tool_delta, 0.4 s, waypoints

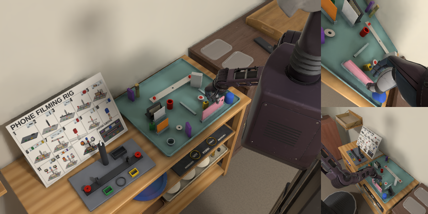R 234 1081 968, 31 95 -4, -61 23 75, 24, tips 13 21 105, 20 58 105, 5 57 105, -8 34 55, -18 32 50. Base. Camera 1184, -1 76 65, 100 1 0

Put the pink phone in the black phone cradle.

R507508531t500500500i500500500m500500500r500500500l500500500
